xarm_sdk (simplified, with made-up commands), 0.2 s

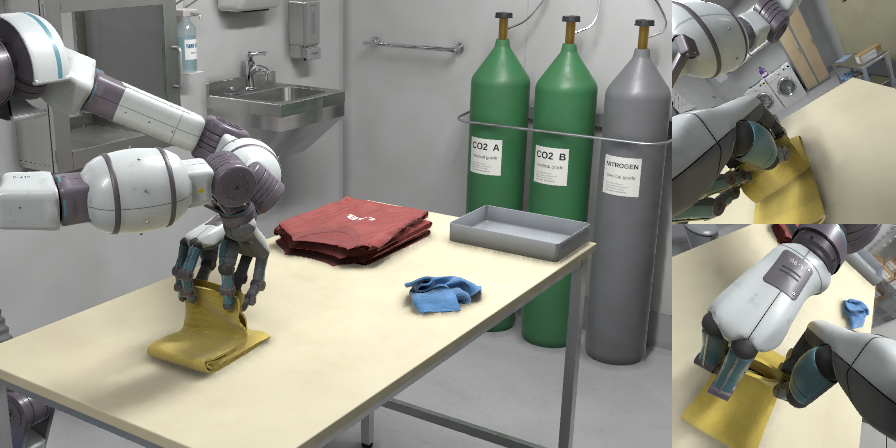R 737 133 97, 3 -32 -95, -6 94 -32, 3, tips 21 35 153, 30 57 153, 6 59 154. L 643 118 95, 2 -32 -95, -6 94 -33, 4, tips 22 -59 151, 30 -81 154, 6 -84 154. Base. Camera 1885 -1125 764, -56 77 -29, 81 59 0
right.set_servo_cartesian([736.8, 132.9, 96.8, -161.0, 0.4, -176.1])
right.set_gripper_position(18)
right.move_thumb(21.4, 35.1, 153.4)
right.move_index(30.3, 57.0, 153.0)
right.move_middle(6.2, 59.1, 154.0)
left.set_servo_cartesian([643.1, 118.5, 94.5, -161.0, 0.0, -176.2])
left.set_gripper_position(26)
left.move_thumb(21.6, -58.6, 151.1)
left.move_index(30.3, -81.1, 154.5)
left.move_middle(5.5, -84.3, 153.5)
base.move(0.0, 0.0, 0.0)

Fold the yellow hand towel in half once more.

right.set_servo_cartesian([736.2, 130.3, 96.7, -161.6, -0.1, -176.2])
right.set_gripper_position(0)
right.move_thumb(22.5, 54.0, 148.1)
right.move_index(29.2, 49.5, 150.0)
right.move_middle(6.5, 55.1, 151.9)
left.set_servo_cartesian([643.4, 116.3, 95.5, -161.7, 0.2, -176.2])
left.set_gripper_position(0)
left.move_thumb(23.0, -68.0, 147.7)
left.move_index(29.8, -69.7, 151.1)
left.move_middle(5.6, -82.1, 152.8)
base.move(0.0, 0.1, 0.0)
